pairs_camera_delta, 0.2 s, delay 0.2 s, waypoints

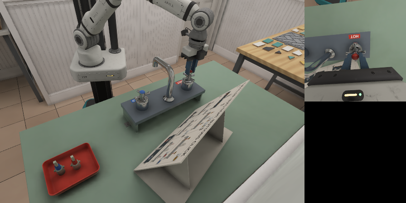R 175 -142 783, -5 73 68, 83 -35 44, 23. Camera 1414, 5 -73 -68

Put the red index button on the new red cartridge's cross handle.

position x=+0 y=+7 z=+7 rotation rx=+0.0 ry=+0.2 rz=+0.0 grip=-8
